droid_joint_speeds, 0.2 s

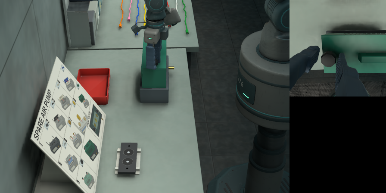R joints 10 25 116 0 39 -153, 501 -82 178, 0 0 -100, -60 -80 0, 41. Torso joints 264. Camera 965 1348 1146, -22 -77 -60, -95 30 -2

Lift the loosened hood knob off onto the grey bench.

[-0.06, -0.05, 0.09, -0.01, -0.04, 2.16, 0.55, 0.000]
